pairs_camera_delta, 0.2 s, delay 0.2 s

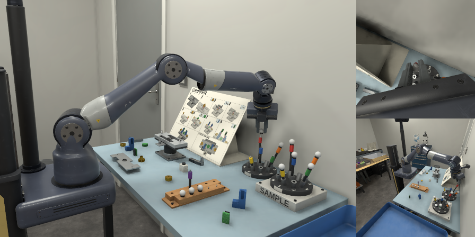R 334 44 1200, 15 76 63, 95 5 -29, 17. Base. Camera 480, 2 -97 -24

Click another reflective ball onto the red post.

position x=+0 y=+2 z=+10 rotation rx=-0.1 ry=+0.0 rz=-0.2 grip=-17 | base forward=+0 left=+0 turn_left=+0.0
